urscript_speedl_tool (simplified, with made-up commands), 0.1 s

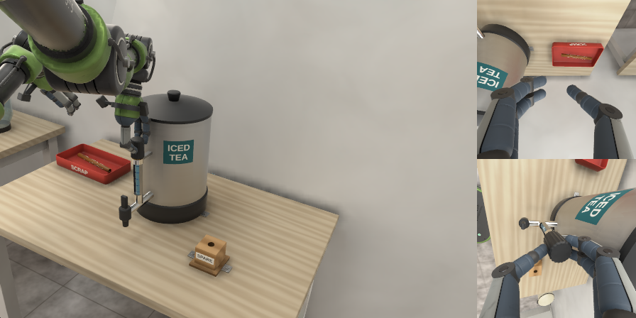R -217 448 912, 8 95 29, 21 -30 93, 25, tips 0 -21 144, 12 22 147, -12 21 146. L -444 416 1046, 25 84 48, -86 -4 51, 31, tips 0 25 145, 12 -24 146, -12 -24 147. Base. Camera 724, 4 46 89, 100 -10 0

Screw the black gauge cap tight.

right: speedl(in_tool([0.003, 0.005, 0.003, -0.03, -0.61, 2.07]), a=5)
right: rq_move(235)
right: set_thumb([0.000, 0.000, 0.000])
right: set_index([0.000, 0.000, 0.000])
right: set_middle([0.000, 0.000, 0.000])
left: speedl(in_tool([0.000, 0.000, 0.000, 0.00, 0.00, 0.00]), a=5)
left: rq_move(192)
left: set_thumb([0.000, 0.000, 0.000])
left: set_index([0.000, 0.000, 0.000])
left: set_middle([0.000, 0.000, 0.000])
set_base([0.000, 0.000, 0.00])
